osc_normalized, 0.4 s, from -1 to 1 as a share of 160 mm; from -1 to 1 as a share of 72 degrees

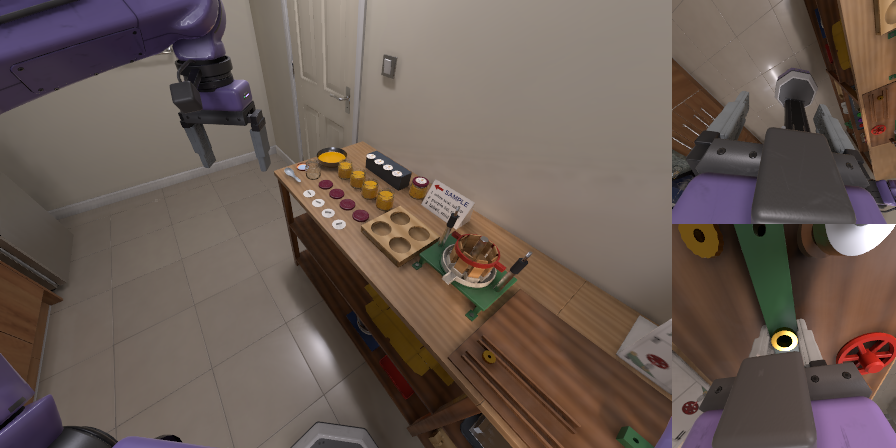R 156 -678 25, 0 0 -100, -65 76 0, 36. L 494 228 482, 0 0 -100, 0 -100 0, 94. Base. Camera 131 8 708, 70 8 -71, 11 -99 0

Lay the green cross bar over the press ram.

[0.056, 0.030, 0.527, 0.002, 0.000, 0.035, 0.45, 0.000, 0.000, 0.000, 0.000, 0.000, 0.000, -1.00, 0.000, 0.000, 0.000]
